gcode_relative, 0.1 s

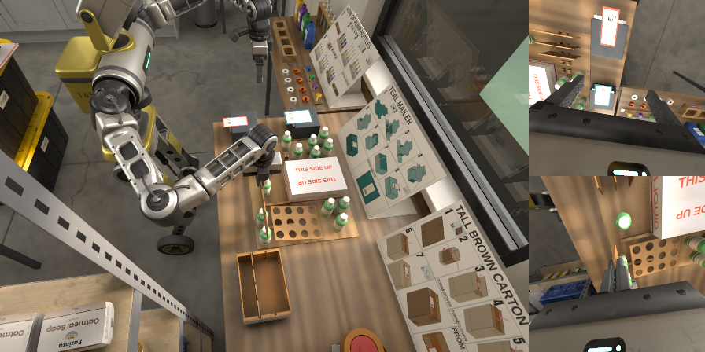R 439 -315 181, 0 0 -100, 100 6 0, 2. L 455 97 294, 0 0 -100, 0 100 0, 110. Base. Camera 388 -794 948, 7 54 -84, 100 -7 4

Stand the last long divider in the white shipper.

T1 G91 G1 X0.6 Y-23.7 Z1.2 A0.1 B0.0 C0.3 S0.0
